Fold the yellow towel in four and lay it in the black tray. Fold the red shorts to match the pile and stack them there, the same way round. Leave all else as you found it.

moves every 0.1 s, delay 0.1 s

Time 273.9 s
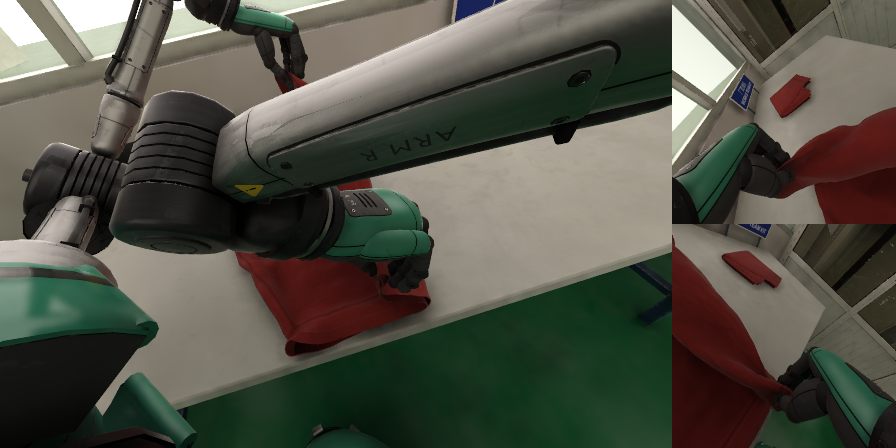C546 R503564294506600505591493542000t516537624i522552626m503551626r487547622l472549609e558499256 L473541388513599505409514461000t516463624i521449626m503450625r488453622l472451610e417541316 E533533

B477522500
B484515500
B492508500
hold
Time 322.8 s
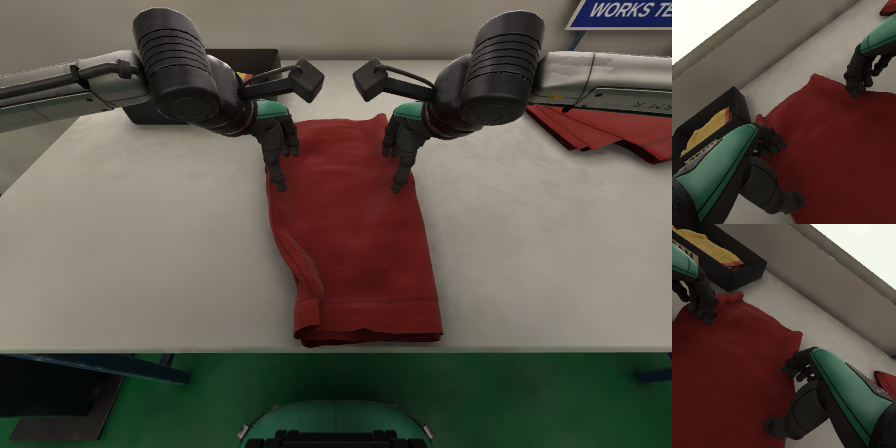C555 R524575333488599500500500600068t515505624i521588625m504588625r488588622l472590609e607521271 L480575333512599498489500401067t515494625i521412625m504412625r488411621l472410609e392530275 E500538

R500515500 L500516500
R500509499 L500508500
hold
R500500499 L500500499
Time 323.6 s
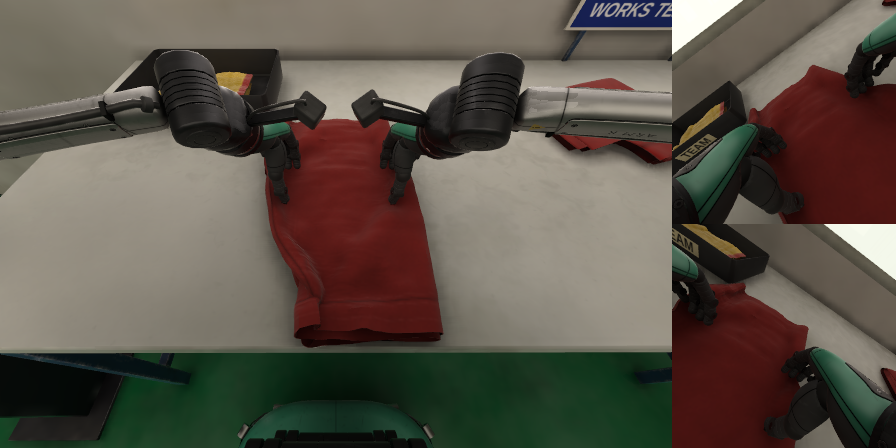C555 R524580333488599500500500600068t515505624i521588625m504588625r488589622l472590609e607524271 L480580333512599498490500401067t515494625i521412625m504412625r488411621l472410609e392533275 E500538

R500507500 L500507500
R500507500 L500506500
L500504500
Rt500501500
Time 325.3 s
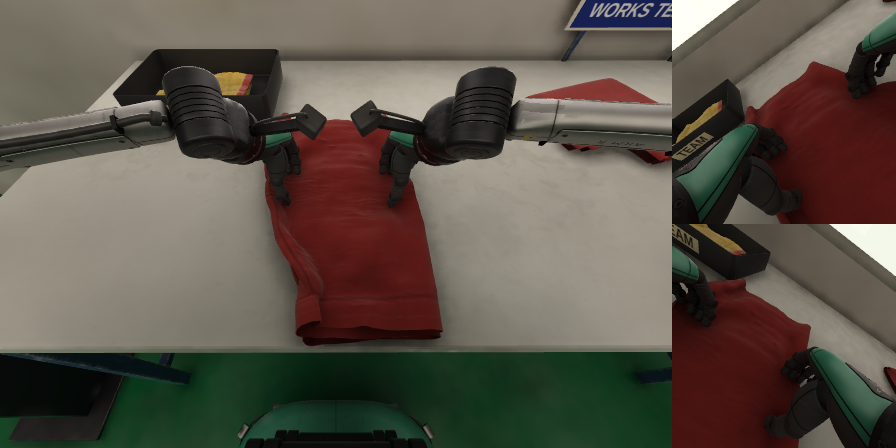C555 R524583333488599500500500600061t515507624i521583625m504584626r488584622l473585609e607525272 L480583333512599499490500401059t515489624i521417625m504415625r488415621l472416610e392535275 E500538

Ri500495500m500495500r500495500l500495500 Lt500495500i500505500r500505500l500503500
Rt500505500i500495500m500495500r500495500l500495500 Li500505500m500504501r500505500l500504500
R501502500t500505500i500495500m500495500r500495500l500495500 Lt500496501i500505500m500504501r500505500l500505500
Rt500505500i500495500m500495500r500495500l500495500 Lt500496501i500505500m500504501r500505500
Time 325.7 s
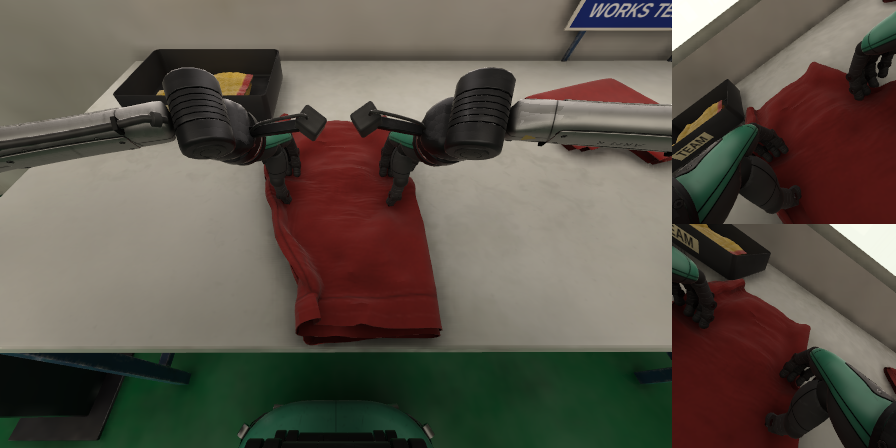C555 R524583333488599500500500600053t516510624i521577625m504579625r487579622l473579609e607525272 L480583333512599499490500401050t515486624i521422625m504419625r488420621l472420609e392535275 E500538

Rt499505500i500495500m500495500r500495500l500495500 Lt500496500i500505500m500505500r500505500l500504500
R500502500t499505500i500495500m500495500r500495500l500495500 Lt500496500i500505500m500505500r500505500l500505500
Rt499505500i500495500m500495500r500495500l500495500 Lt500495499i500505500m500505500r500505500l500505500
Rt500506500i500495500m500495500r500495500l500495500 Lt500495500i500505500m500505500r500505500l500505500
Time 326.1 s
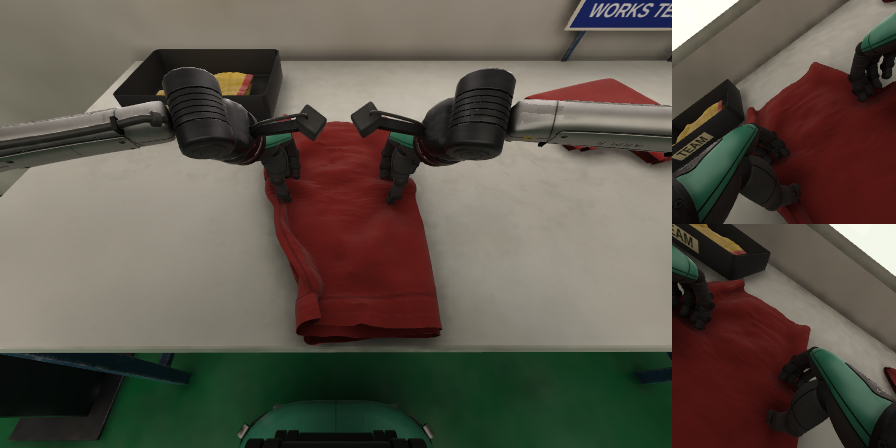C555 R524583333488599501500499600044t515514624i521571625m504574625r487574622l472572609e607525272 L480583333512599499490500401043t515483625i521428625m504422625r488426622l472426609e392535275 E500538

Ri500495500m500495500r500495500l500495500 Lt500495500i500505500r500505500l500505500
Rt500506500i500495500m500495500r500495500l500495500 Lt500495500i500505500m500504500r500505500l500505500
Rt499506500i500495500m500495500r500494500l500495500 Lt500495500i500505500m500504501r500505500l500505500
Rt499507500i500495500m500495500r500494500l500495500 Lt500494500i500506500m500504501r500505500l500505500
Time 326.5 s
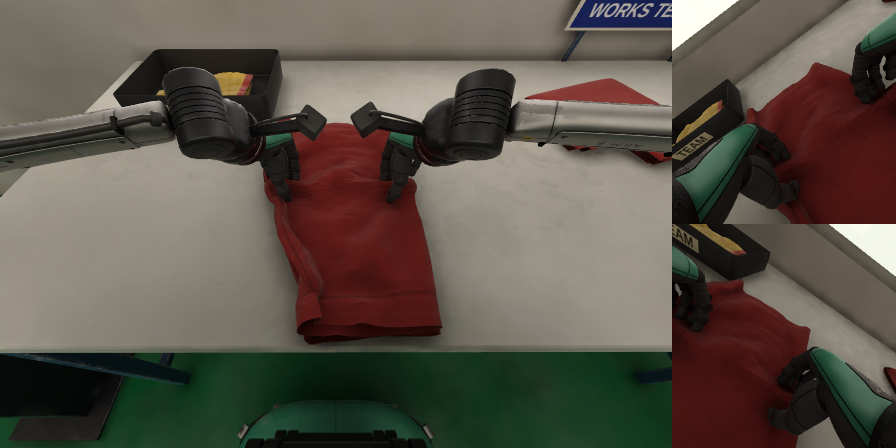C555 R524583333488599501500499600035t516517625i521565625m504569625r487569622l472566609e607525272 L480583333512599499490500401035t515480625i521433626m504426625r488432622l472432609e392535275 E500538

Rt499507500i500495500m500495500r500494500l500495500 Lt500494500i500506500m500504501r500505500l500505500
Rt500508500i500495500m500495500r500494500l500495500 Lt500493500i500506500m500505500r500505500l500505500
Rt500508499i500495500m500495500r500494500l500495500 Lt500493500i500507500m500505500r500505500l500505500
Rt500509499i500494500m500495500r500494499l500495500 L500504500t500492499i500507499m500505500r500505500l500506500
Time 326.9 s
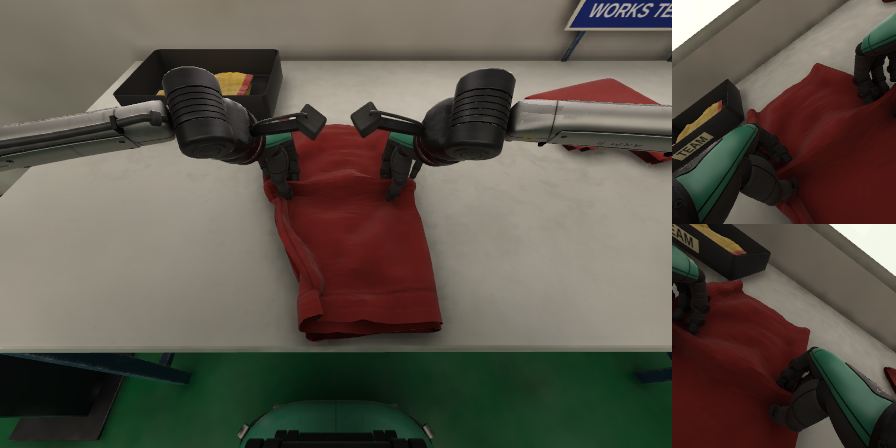C555 R524583333488599500500500600024t515522625i521559626m504563626r487562622l472559609e607525272 L480583333512599499490500401024t515474625i521440626m504432625r488438622l472439609e392535275 E500538

Rt500509499i500494500m500495500r501493499l500495500 Lt500492499i500508499m500505500r500505500l500506500
Ri500494500m500494500r501493499l500495500 Lt499491499i500508499m500505500r500505500l501506500
Rt500508500i500493500m500494500l501495500 Lm500504500r500505500l501506500
Rt499502500i500493499m500494500r500495500l501495500 Lt499498499i500507499m500504500r500505500l500506500
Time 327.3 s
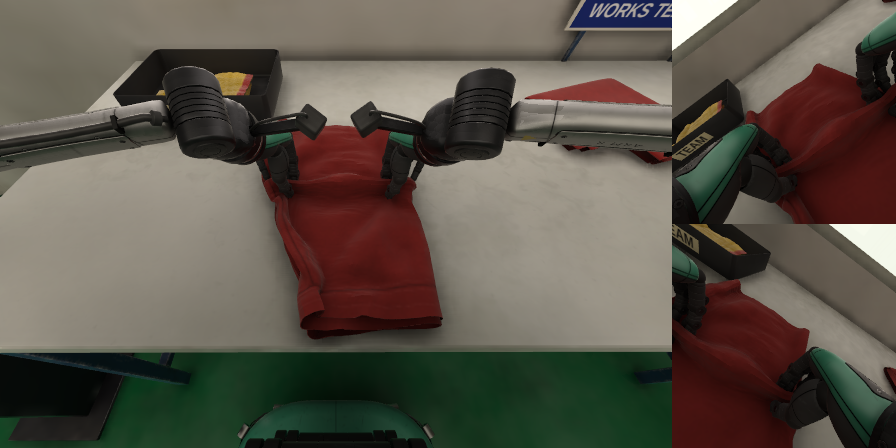C555 R524583333488599500500500600015t516527625i521554626m504559626r488556622l472554609e607525272 L480583333512599499490500401015t515471625i521445626m504436625r488443622l472445609e392535275 E500538

Ri500493498m499494499r500495500l501496500 Li500508498m500505500r500506500
Rm499494499r500494500l500497500 Li500503499r500506500
Rt500503499m500494499r500494499 Lm500505500r500506499
Rm500494499 Lm500505500r500505499
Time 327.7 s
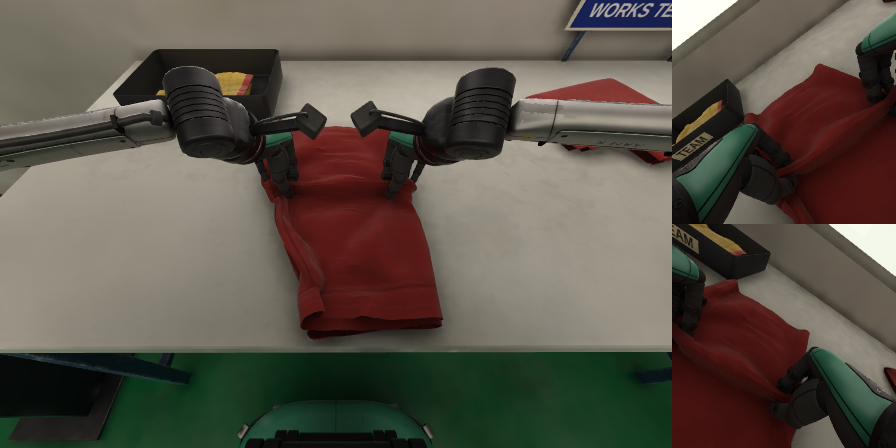C555 R524583333488599501500499600011t515525625i521548625m504554626r487551622l472549609e607525272 L480583333512599499490500401014t515473625i521448626m504441625r488449622l472450609e392535275 E500538

Rm500494500
Rt500509499i500499500m500499499 Lm500505500
Rt501523494i499492497m501496497 Lm500505500
Rt503536488i498485493m501492495 Lm500503500
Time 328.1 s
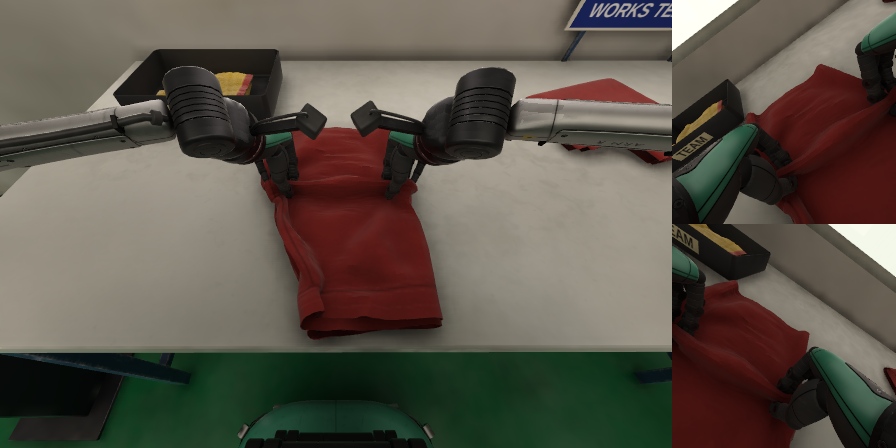C555 R524583333488599501500499600009t516525625i521547625m504551626r487549622l472549609e607525272 L480583333512599499490500401012t515473625i521448626m504444626r487452622l472451609e392535275 E500538

Rt504541482i497482490m501490494 Lt501482495i499508497m500503498r500501500
Rm501492496 Lt503469489i498515493m500506496
Ri497481490m501491496 Lt504461484i498520491m500509495
Lt503465484
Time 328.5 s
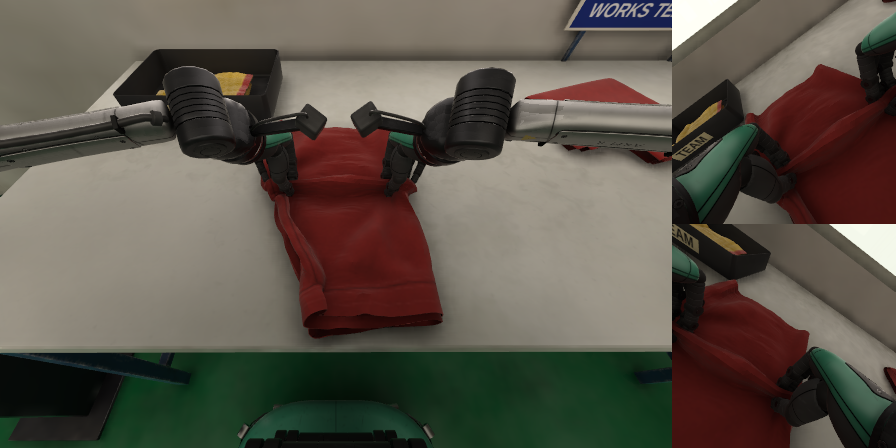C555 R524583333488599500500500600002t516531624i522548625m505549624r487549622l472549609e607525272 L480583333512599499490500401005t516467624i517448625m504447624r487452622l472451609e392535275 E500538

Rt503537483 Lt504466484
Lt503465483i499523489m501507497
R500501500 L500503500m501508497
R500499500 L500501500
R500496500 L500498500t502464483
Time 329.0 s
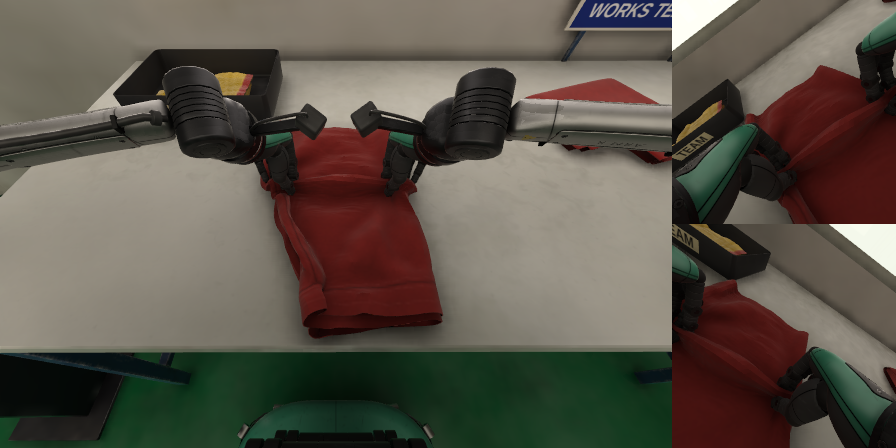C555 R524583333488599500500500600002t516532624i522549625m505549625r487549622l472549609e607525272 L480583333512599499490500401002t518466624i521448626m504449624r487451622l472451609e392535275 E500538

R500492501t503537483 L500493500i497523489
R500488501 L500488499m501508496
R500485500 L500485500e499491500
R500484499e499490499 L500484500
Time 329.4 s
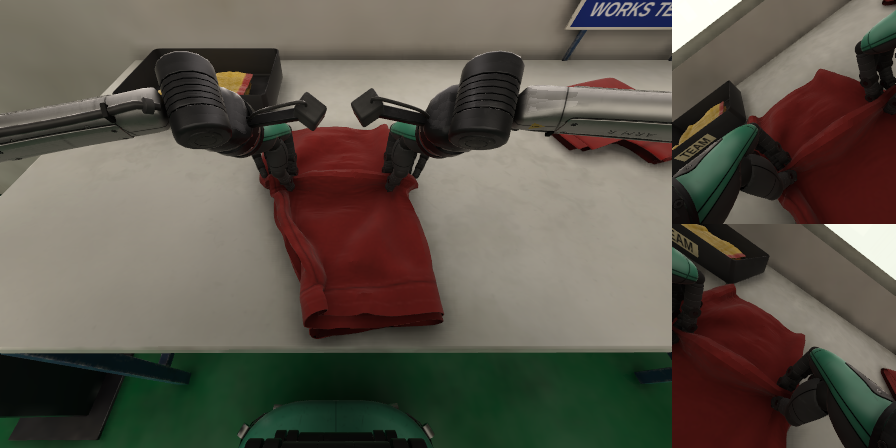C555 R524579333488599500500500600002t516532624i522549625m505549625r487549622l472549609e607523271 L480579333512599498490500401002t518466624i522448626m505449624r487451623l472451609e392533275 E500538

R500483500 L500483500
R500483500 L500482500
R500484500 L500483500
R501484500 L500483500
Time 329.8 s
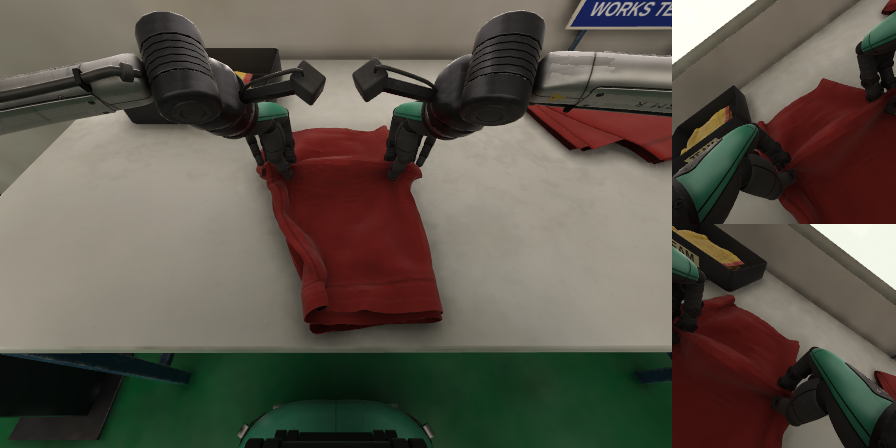C555 R524573332488599500500500600002t516532624i522549625m505549625r487549622l472549609e607520271 L480573333512599498490500401002t518466624i522448626m505449624r487451622l472451609e392530275 E500538

R500483500 L500483500
R500484500 L500483500
R500486500 L500485500
R500488500 L500488500
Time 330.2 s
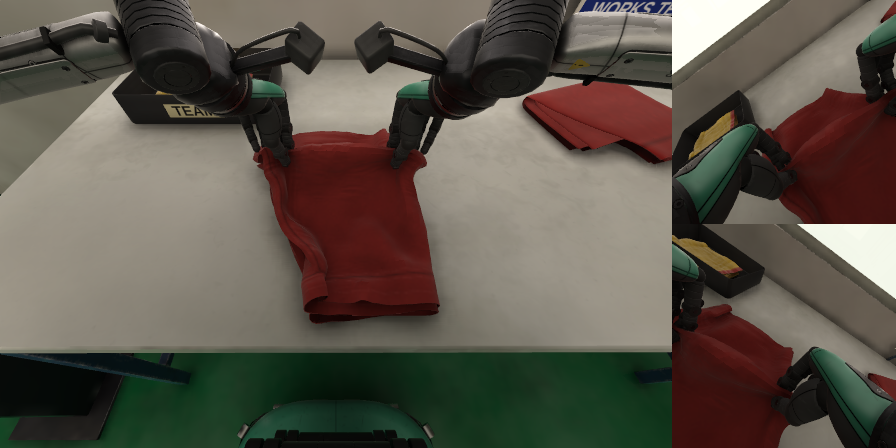C555 R524566333488599500500500600002t516532624i522549625m505549625r487549622l472549609e607518270 L480566333512599498490500401002t518466624i522448626m505449624r487451622l472451609e393528275 E500538

R500491500 L500490500
R500494500 L500493500
hold
hold
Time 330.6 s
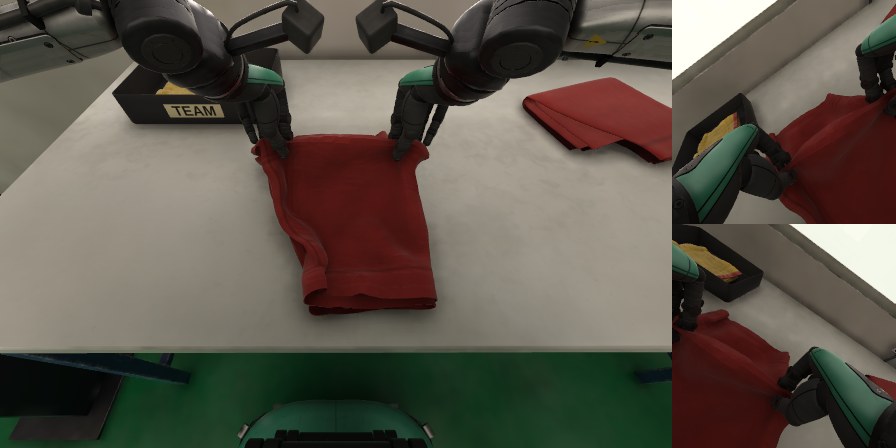C555 R524563333488599500500500600002t516532624i522549625m505549625r487549622l472549609e607517270 L480563333512599498490500401002t518466624i522448626m505449624r487451622l472451609e393527275 E500538

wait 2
R500495499 L500496499
R500491499 L500491499
R500484500 L500484500501500500500
R500480500501500500500 L500480500e501490500
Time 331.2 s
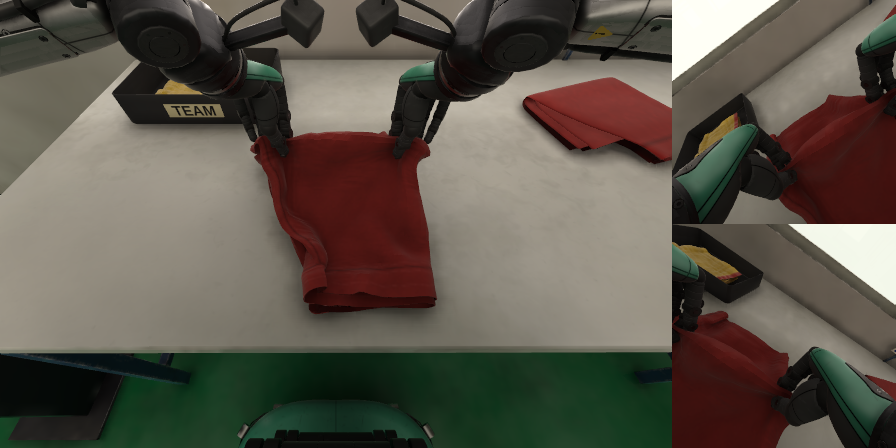C555 R524562332488599500500500600002t516532624i522549625m505549625r487549622l472549609e607516270 L480561332512599498490500401002t518466624i522448626m505449624r487451622l472451609e393526275 E500538

R500476500 L500476500501500500500e501488500
R501474499501500500500 L500473499501500500500e502487500
R500472500501500500500 L500472499
R500472500 L500472500501500500500
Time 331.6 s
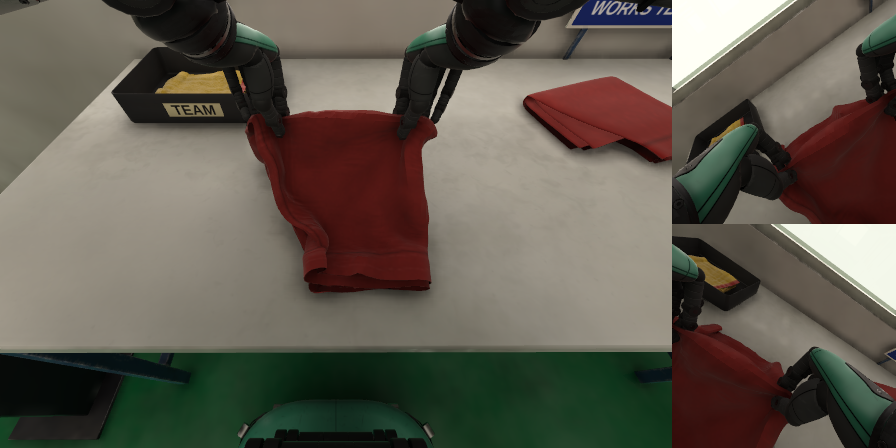C555 R524552332487599501500499600002t516532624i522549625m505549625r487549622l472549609e607513269 L480552332512599500490501401002t518466624i522448626m505449624r487451622l472451609e394522275 E500538

R500474500501500500500 L500474500501500500500
R500475499501500500500 L500474500
R500475499502500500500 L500475500501500500500
R500475499e497489498 L500476499502500500500
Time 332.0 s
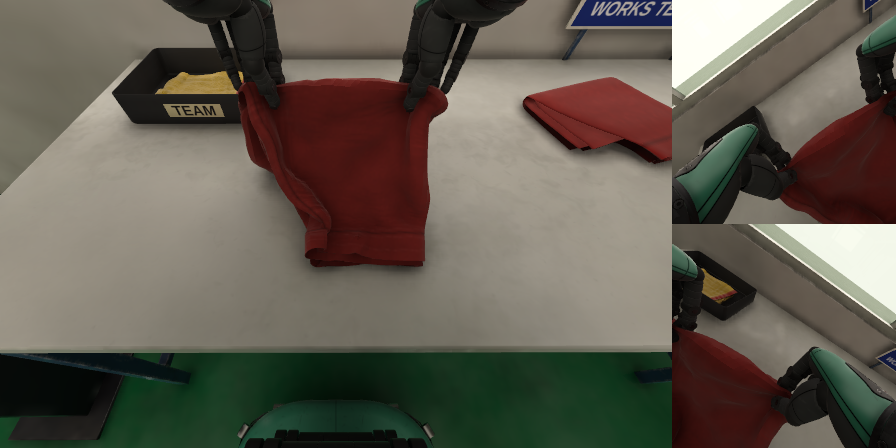C555 R524542333487599503500497600002t516532624i522549625m505549625r487549622l472549609e606510269 L480542333512599501490502401002t518465624i522448626m505449624r487451622l472451609e395518276 E500538

R500476500e498488497 L500477499
R500477500501500500500 L500477499501500500500
R501478500 L501477500m499509496
R503479499501499500500 L503479499501499500500
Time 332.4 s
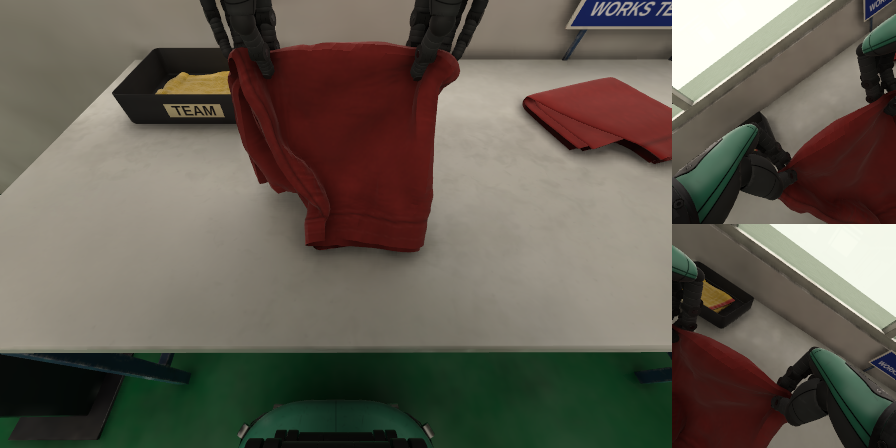C555 R524532333487599505500495600002t516532624i522549625m505549625r487549622l472549609e605506268 L480532333512599503490504401002t518465624i522448626m505449625r487451622l472451609e396515276 E500538

R506479499501498500500 L506479498501498500500
R509480498501497500500 L509480496501497500500t502463482
R512480498501497500500 L512480495501497500500e511486503
R515481498501497500500 L515480494501497500500
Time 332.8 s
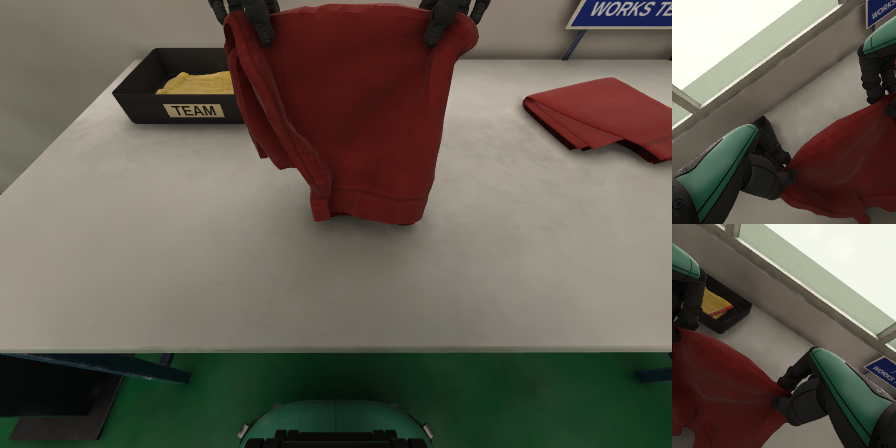C555 R526524332487599506498494600002t516532624i522549625m505549625r487549622l472549609e605504267 L482524332512599504492505400002t518466624i522448626m503449625r487452622l472451609e400511278 E500538

R518481498501497500500 L518481493501497500500i496524488
R520481497501497500500 L521482492501497500500
R522482497t503537483 L522483492501497500500
R522483497501498500500 L523483492501498500500
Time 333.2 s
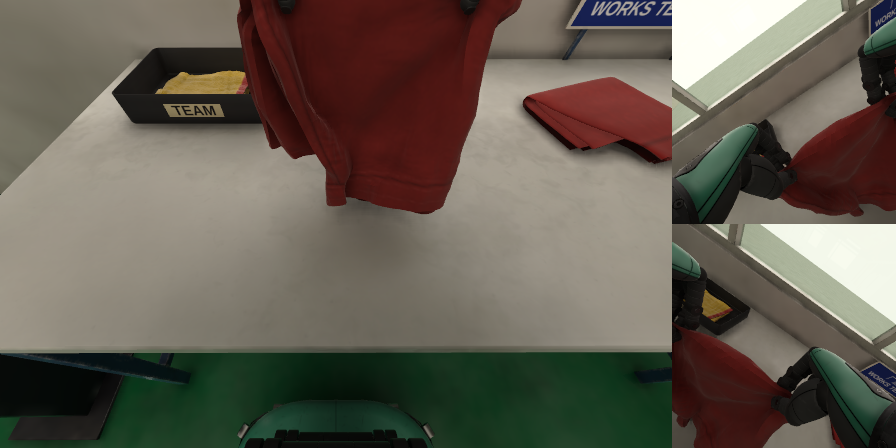C555 R533517331487599507494493600002t517532624i522549625m505549625r487549622l472549609e609504263 L489517329512599506496507400002t518466624i522448626m503449625r487452622l472451609e406505280 E500538

R521485497501497500500 L522485492501498500500
R519487497 L519487492501498500500
R515490498 L515490494501498500500
R510493499500499499500 L510493496
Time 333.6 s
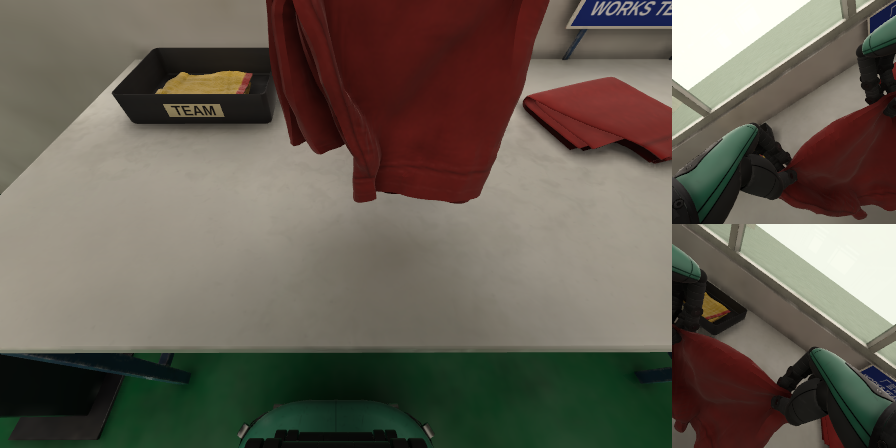C555 R541511330486599507490491599002t517532624i522549625m505549625r487549622l472549609e612506259 L497511326512599508499508400002t518466624i522448626m503449625r487452622l472451609e414500282 E500538

R505496499 L505496498
hold
hold
hold
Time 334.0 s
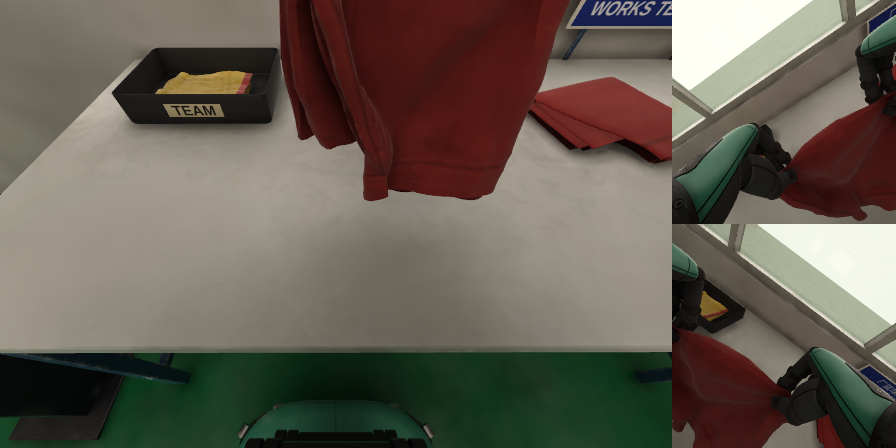C555 R544509330487599507489491599002t517532624i522549625m505549625r487549622l472549609e613506258 L500509325512599508500508400002t518466624i522448626m503449625r487452622l472451609e417498282 E500538

hold
hold
hold
R499499499
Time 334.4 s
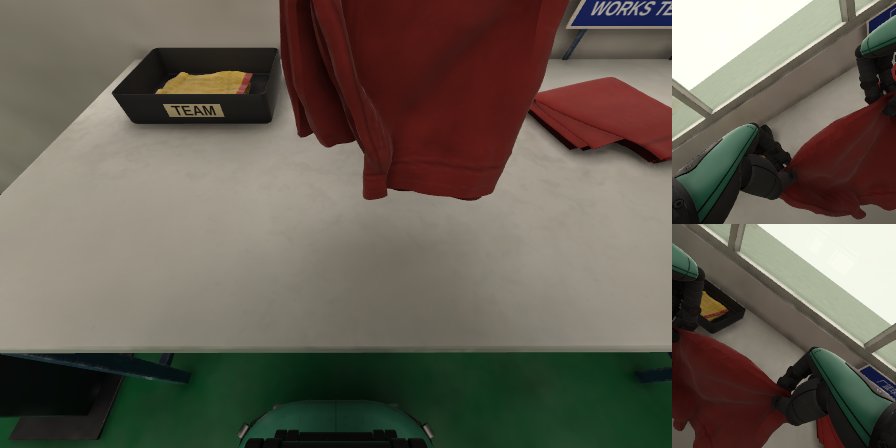C555 R544509330487599507489491599002t517532624i522549625m505549625r487549622l472549609e613506258 L500509325512599508500508400002t518466624i522448626m503449625r487452622l472451609e417498282 E500538

hold
hold
hold
hold
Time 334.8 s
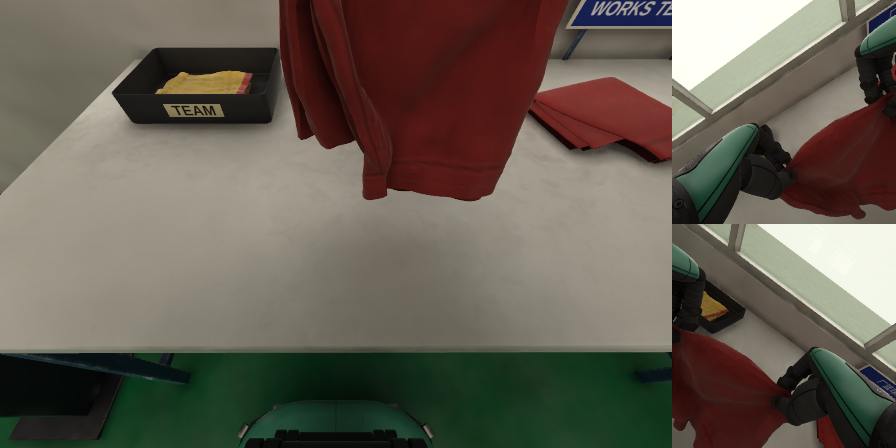C555 R544509330487599507489491599002t517532624i522549625m505549625r487549622l472549609e613506258 L500509325512599508500508400002t518466624i522448626m503449625r487452622l472451609e417498282 E500538

hold
hold
hold
hold
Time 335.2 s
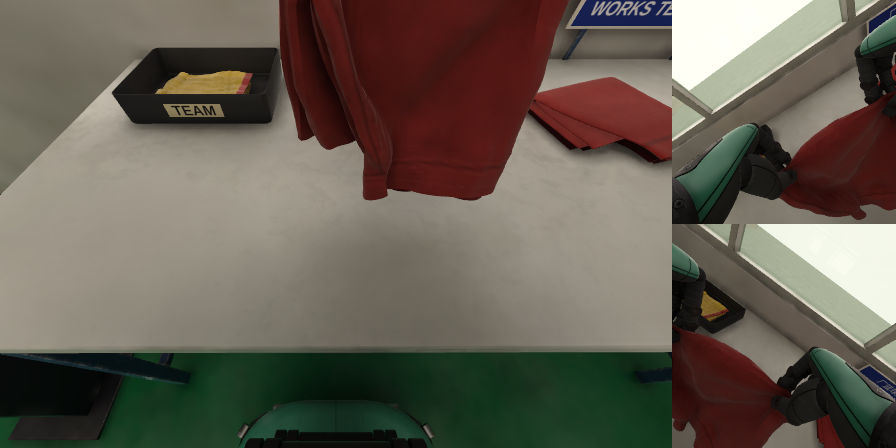C555 R544509330487599507489491599002t517532624i522549625m505549625r487549622l472549609e613506258 L500509325512599508500508400002t518466624i522448626m503449625r487452622l472451609e417498282 E500538

hold
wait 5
B500497501
B500492502
B500485503
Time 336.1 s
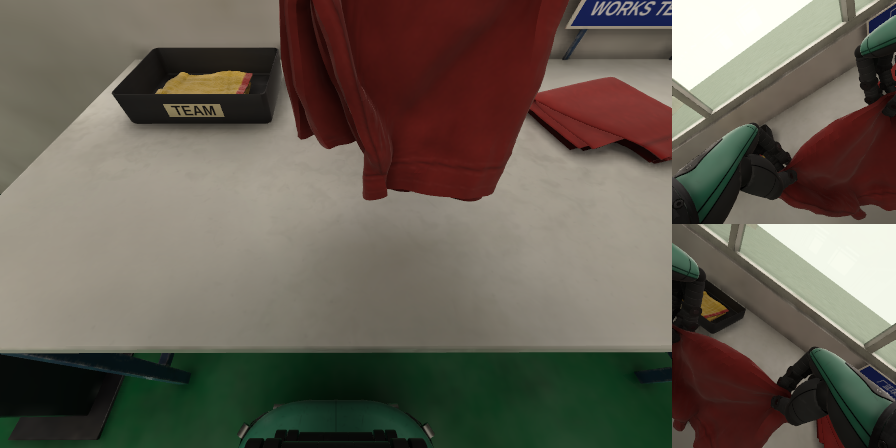C555 R544509330487599507489491599002t517532624i522549625m505549625r487549622l472549609e613506258 L500509325512599508500508400002t518466624i522448626m503449625r487452622l472451609e418498282 E500538

B500480503
B500474504
B500468505
B500463507
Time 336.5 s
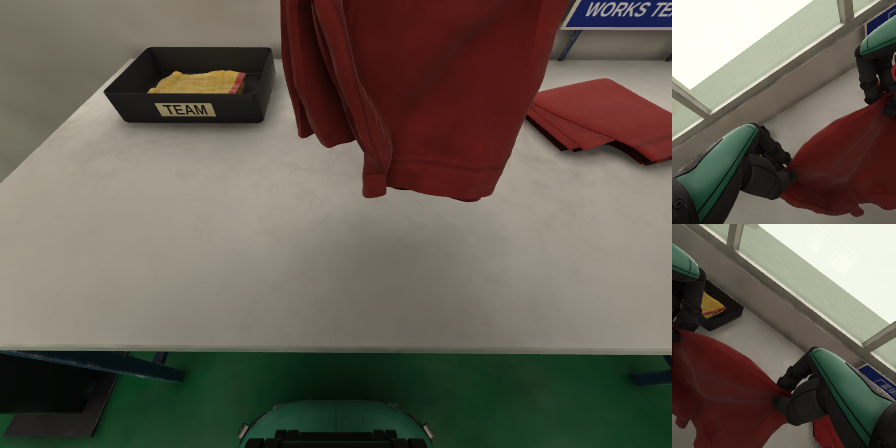C555 R544509330487599507489491599002t517532624i522549625m505549625r487549622l472549609e613506258 L500509325512599508500508400002t518466624i522448626m503449625r487452622l472451609e417498282 E500538

B500458507
B500454508
B500449509
B501445510
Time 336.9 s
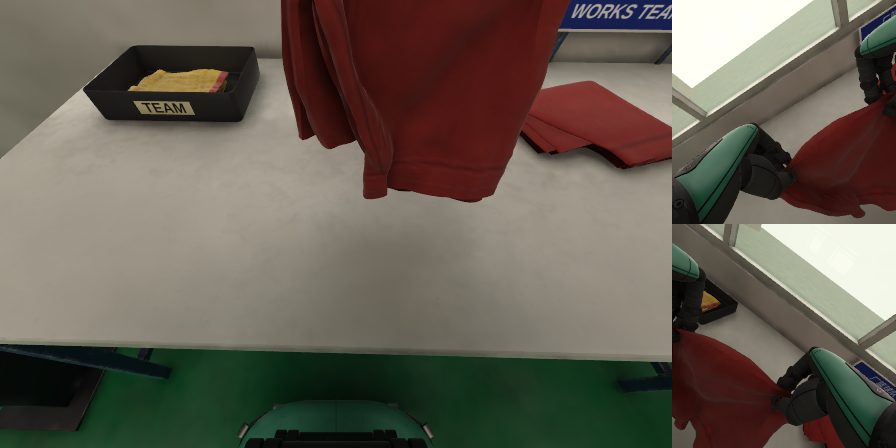C555 R544509330487599507489491599002t517532624i522549625m505549625r487549622l472549609e613506258 L500509325512599508500508400002t518466624i522448626m503449625r487452622l472451609e418498282 E500538

B501441510
B501438510
B500436511
B500433512
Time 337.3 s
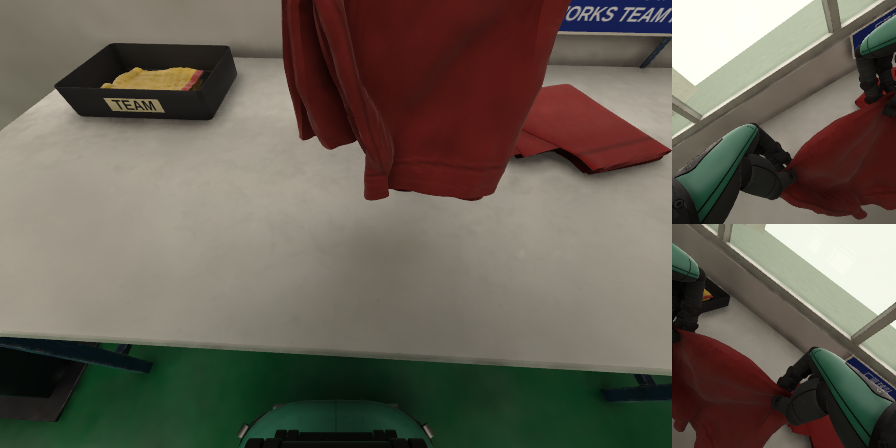C555 R544509330487599507489491599002t517532624i522549625m505549625r487549622l472549609e613506258 L500509325512599508500508400002t518466624i522448626m503449625r487452622l472451609e417498282 E500538

B500431512
B501430512
B501429512
B501429512
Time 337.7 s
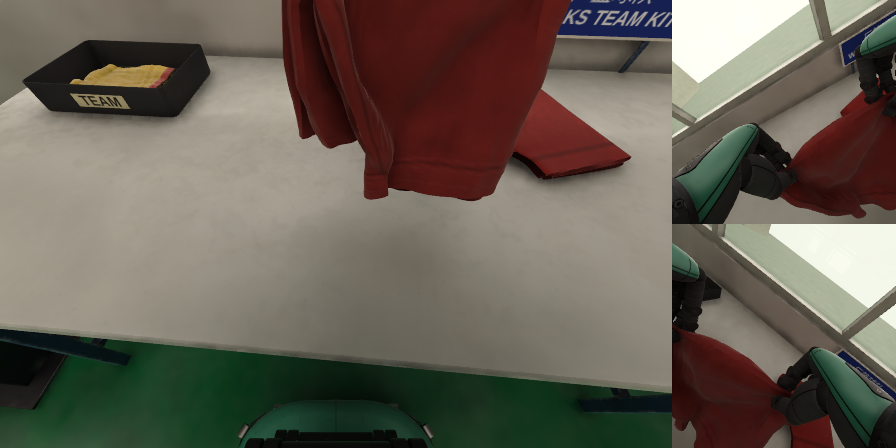C555 R544509330487599507489491599002t517532624i522549625m505549625r487549622l472549609e613506258 L500509325512599508500509400002t518466624i522448626m503449625r487452622l472451609e417498283 E500538

R500499500 B501429512
B501429512
B500430512
B500432512
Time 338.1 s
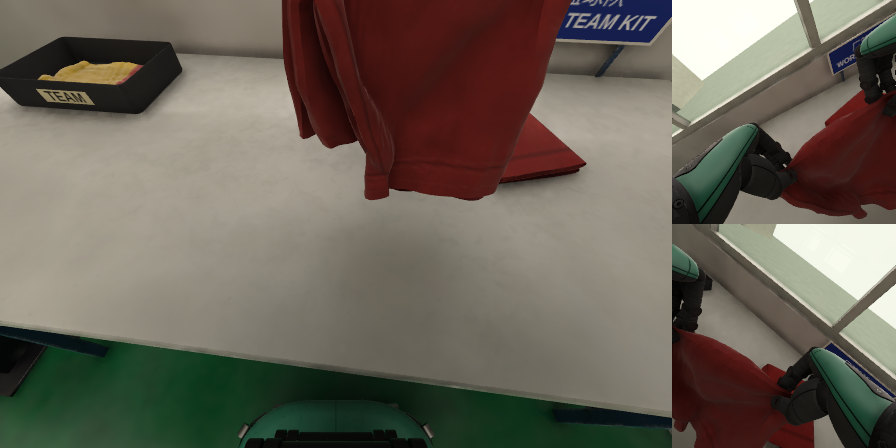C555 R544509330487599507489491599002t517532624i522549625m505549625r487549622l472549609e613506258 L500509325512599508500508400002t518466624i522448626m503449625r487452622l472451609e417498283 E500538

B500435512
B501437511
B501440510
B501443510
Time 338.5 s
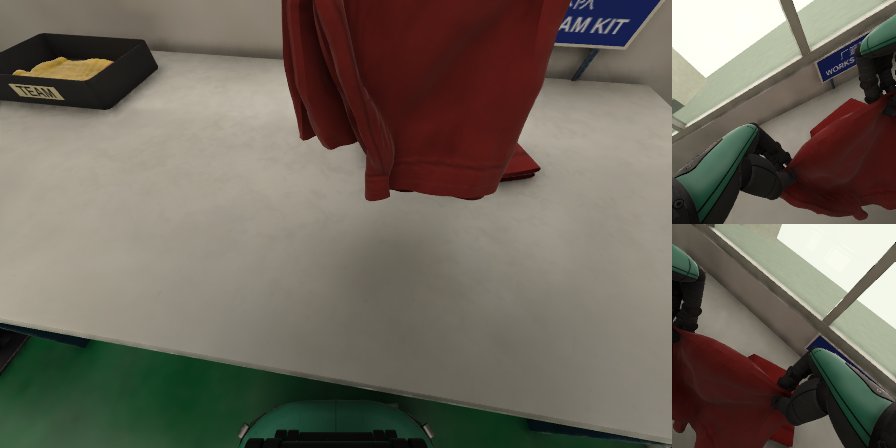C555 R544509330487599507489491599002t517532624i522549625m505549625r487549622l472549609e613506258 L500509325512599508500509400002t518466624i522448626m503449625r487452622l472451609e417498283 E500538

B500447510
B500451509
B500456507
B500461506
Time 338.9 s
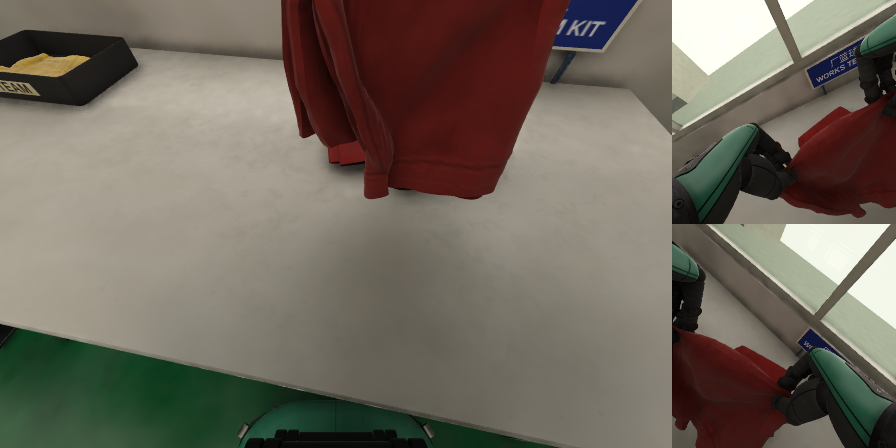C555 R544509330487599507489491599002t517532624i522549625m505549625r487549622l472549609e612506258 L500509325512599508500508400002t518466624i522448626m503449625r487452622l472451609e417498282 E500538

B500466506
B500471505
B500477504
B500483503
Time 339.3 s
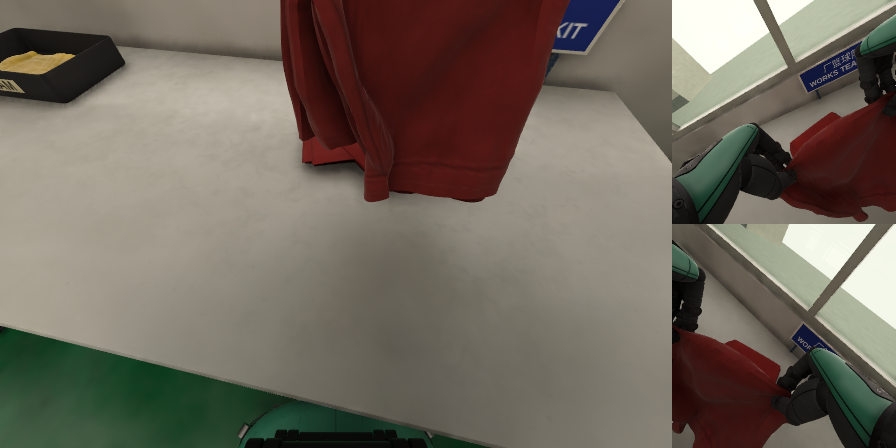C555 R544509330487599507489491599002t517532624i522549625m505549625r487549622l472549609e612506258 L500509325512599508500508400002t518466624i522448626m503449625r487452622l472451609e417498282 E500538

B500489502
hold
hold
hold
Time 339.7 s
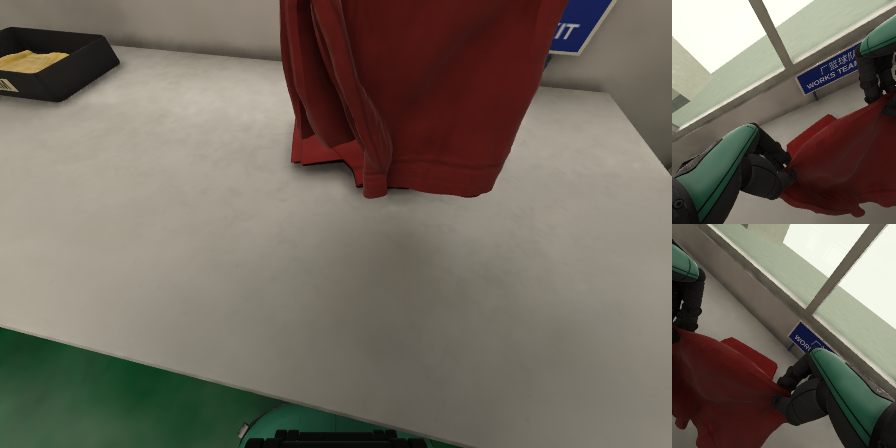C555 R544509330487599507489491599002t517532624i522549625m505549625r487549622l472549609e612506258 L500509325512599508500508400002t518466624i522448626m503449625r487452622l472451609e417498282 E500538

hold
hold
hold
hold
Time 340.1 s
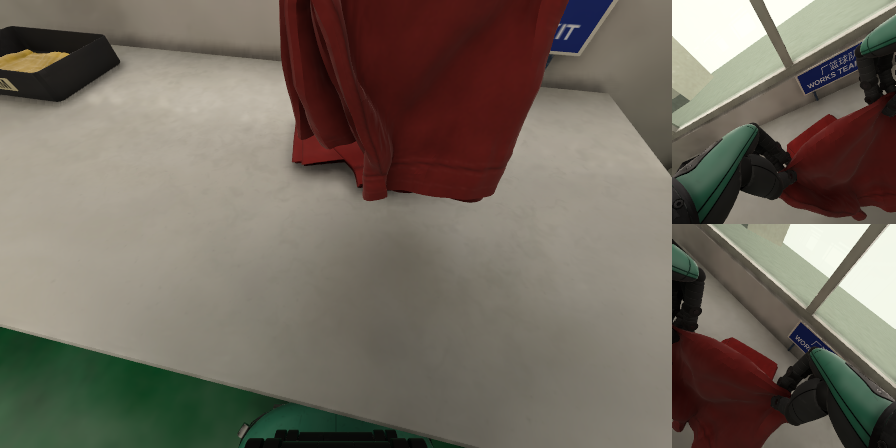C555 R544509330487599507489491599002t517532624i522549625m505549625r487549622l472549609e613506258 L500509325512599508500508400002t518466624i522448626m503449625r487452622l472451609e417498282 E500538

hold
hold
hold
hold
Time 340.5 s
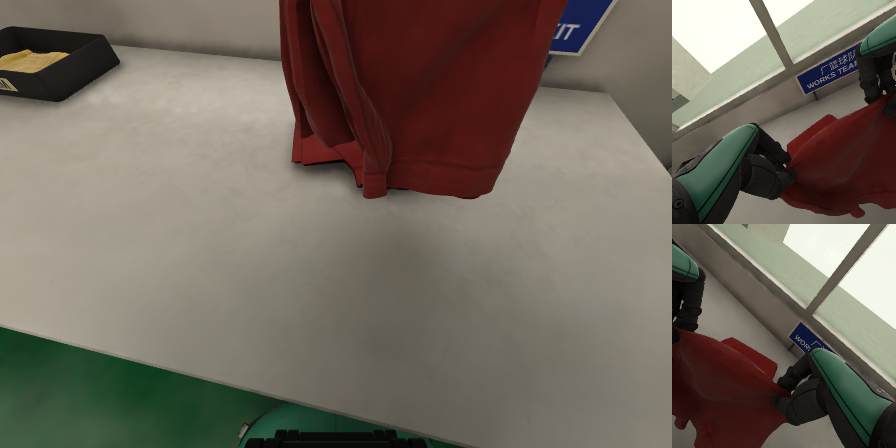C555 R544509330487599507489491599002t517532624i522549625m505549625r487549622l472549609e613506258 L500509325512599508500508400002t518466624i522448626m503449625r487452622l472451609e417498282 E500538

hold
hold
hold
hold
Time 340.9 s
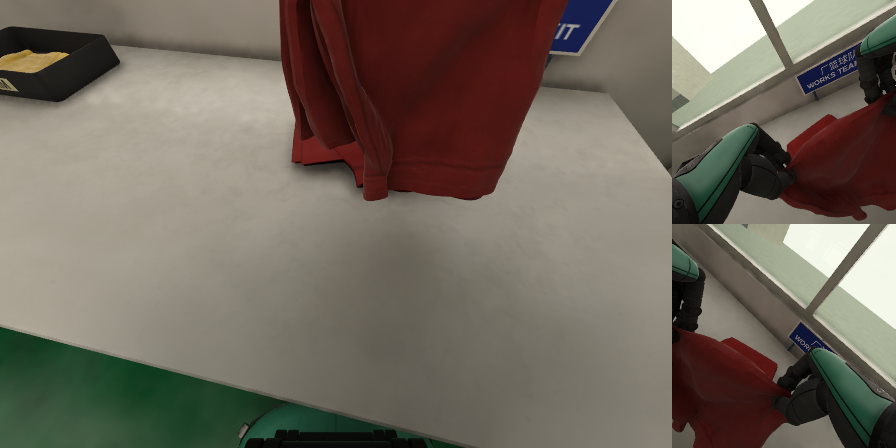C555 R544509330487599507489491599002t517532624i522549625m505549625r487549622l472549609e613506258 L500509325512599508500508400002t518466624i522448626m503449625r487452622l472451609e417498282 E500538

hold
hold
hold
hold
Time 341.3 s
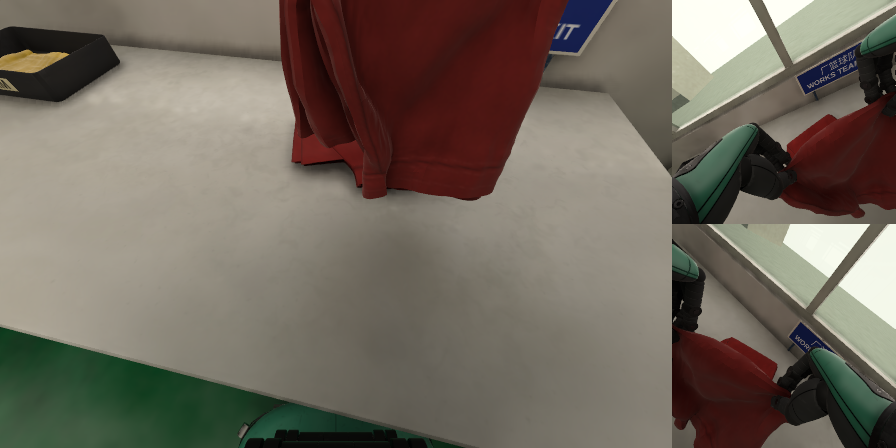C555 R544509330487599507489491599002t517532624i522549625m505549625r487549622l472549609e613506258 L500509325512599508500508400002t518466624i522448626m503449625r487452622l472451609e417498282 E500538

hold
hold
hold
hold
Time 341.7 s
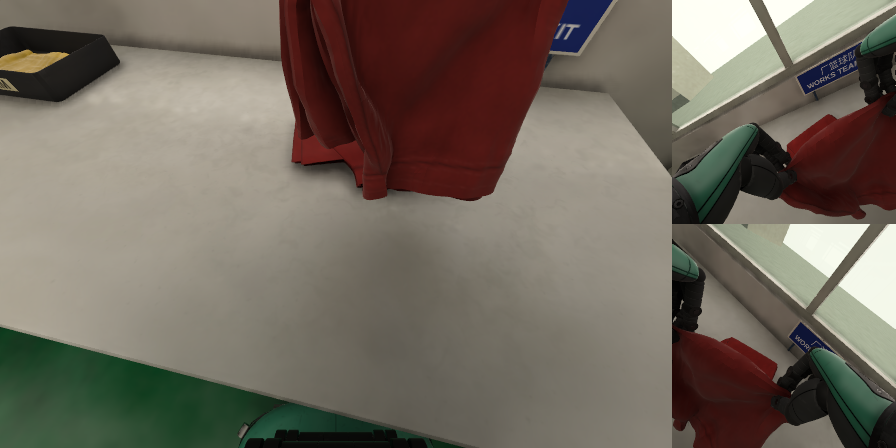C555 R544509330487599507489491599002t517532624i522549625m505549625r487549622l472549609e613506258 L500509325512599508500508400002t518466624i522448626m503449625r487452622l472451609e417498282 E500538

hold
hold
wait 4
R500502498 L500502498
R500505497 L500505497
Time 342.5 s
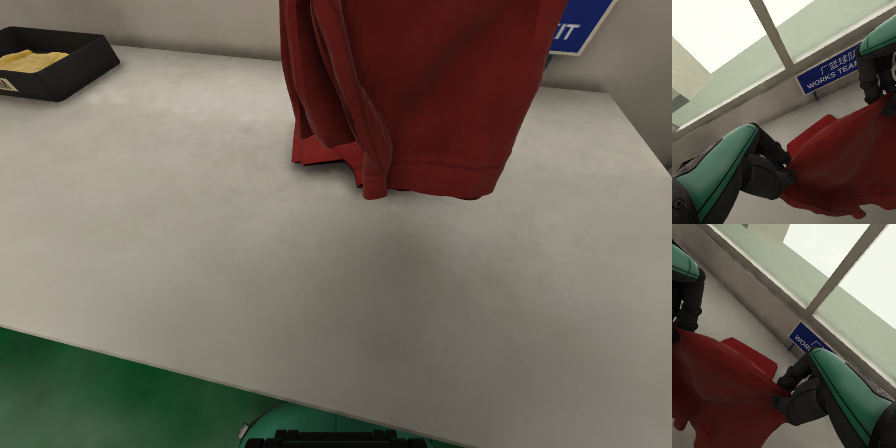C555 R544509330487599507489491599002t517532624i522549625m505549625r487549622l472549609e613506258 L500509325512599508500508400002t518466624i522448626m503449625r487452622l472451609e417498282 E500538

R500509496 L500509495
R500512495 L500512494
R500515495 L500515494
R500517495 L500516495
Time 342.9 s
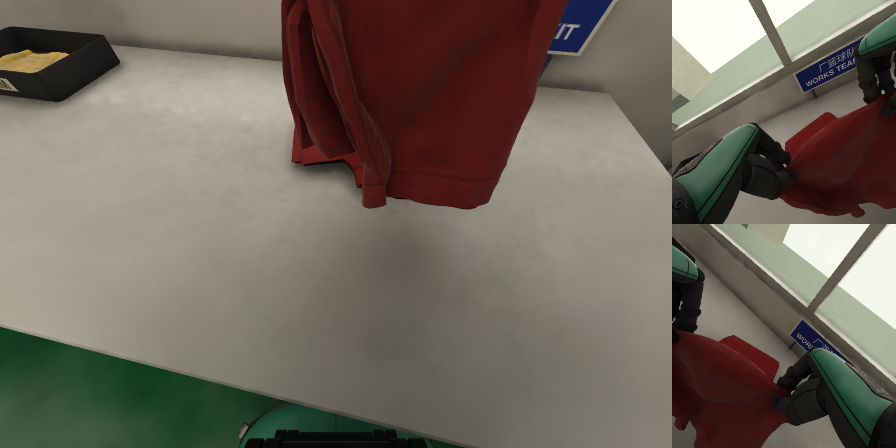C555 R544513328487599507489491599002t517532624i522549625m505549625r487549622l472549609e614508257 L500514323512599509500509400002t518466624i522448626m503449625r487452622l472451609e416500283 E500538

R500517496 L500517496
R500516497 L500517497
R501516498 L500516498
R500515499500499500500 L499515499
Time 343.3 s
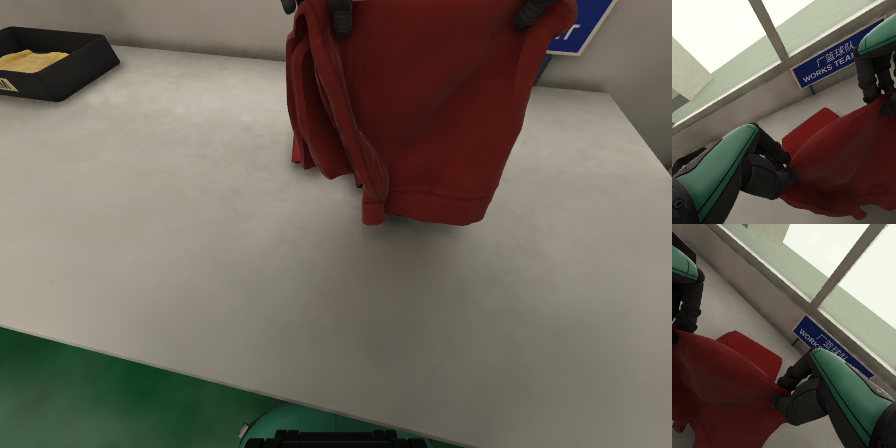C555 R544521327487599507490491599002t517532624i522549625m505549625r487549622l472549609e616511255 L500521322512599509500509400002t518466624i522448626m503449625r487452622l472451609e414503283 E500538

R500515500 L499515500
R500515501 L500515501
R500515504 L500515504e498503500
R499515508 L499515508
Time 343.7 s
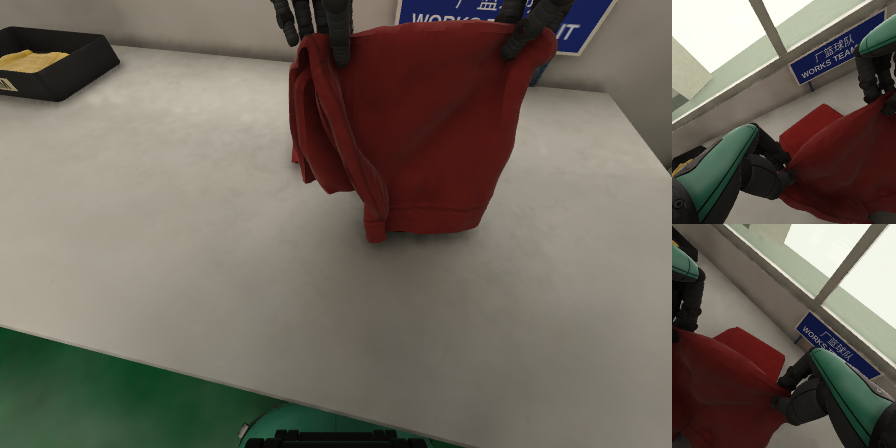C555 R544527328487599507489491599002t517532624i522549625m505549625r487549622l472549609e618514254 L500527322512599509500509400002t518466624i522448626m503449625r487452622l472451609e413506284 E500538

R498514511 L498514511
R498513513 L498513513
R498512513 L497511514
R498509514e496497505 L498509514
